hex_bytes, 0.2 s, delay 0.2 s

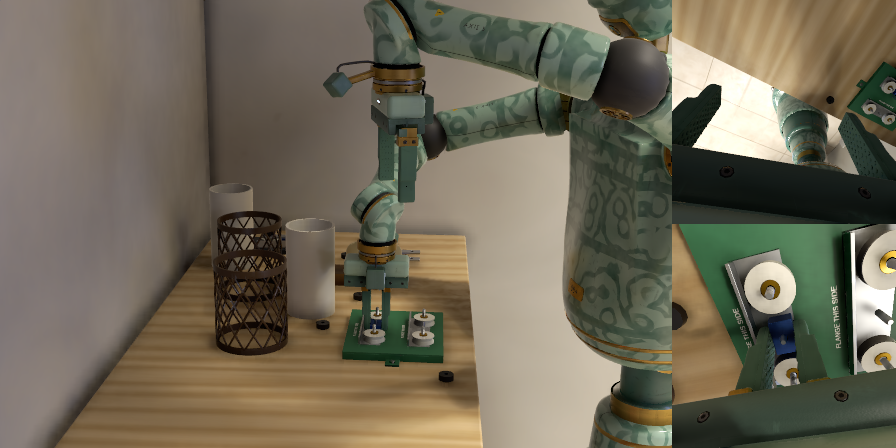R 71 663 1667, 0 100 0, 100 0 -10, 19. L 79 314 1285, 0 100 0, -16 0 99, 110. Base. Camera 1593, 0 28 96, 100 0 0

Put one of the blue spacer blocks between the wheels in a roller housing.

800800800800800800BB9800800800800800800000800800800
